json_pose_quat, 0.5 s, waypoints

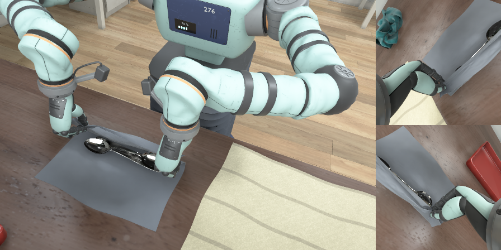R 569 -100 64, -55 0 -83, 83 -1 -55, 0, tips 12 29 105, 16 41 105, 5 41 106. L 567 117 64, -55 0 -84, -84 0 55, 0, tips 14 -34 104, 18 -44 105, 3 -39 105. Base. Camera 905 238 519, -69 -21 -70, -37 92 9
{"right": {"position": [0.569, -0.100, 0.064], "rotation": [0.202, -0.679, -0.675, 0.207], "gripper": 0.000, "thumb": [0.012, 0.029, 0.105], "index": [0.016, 0.041, 0.105], "middle": [0.005, 0.041, 0.106]}, "left": {"position": [0.567, 0.117, 0.064], "rotation": [0.201, 0.679, -0.677, -0.201], "gripper": 0.000, "thumb": [0.014, -0.034, 0.104], "index": [0.018, -0.044, 0.105], "middle": [0.003, -0.039, 0.105]}, "base": [0.000, 0.000, 0.000]}

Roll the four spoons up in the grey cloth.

{"right": {"position": [0.584, -0.100, 0.054], "rotation": [0.223, -0.672, -0.669, 0.225], "thumb": [0.014, 0.050, 0.098], "index": [0.016, 0.030, 0.101], "middle": [0.004, 0.034, 0.102]}, "left": {"position": [0.582, 0.116, 0.054], "rotation": [0.223, 0.671, -0.672, -0.222], "thumb": [0.014, -0.050, 0.097], "index": [0.017, -0.035, 0.101], "middle": [0.004, -0.035, 0.102]}}
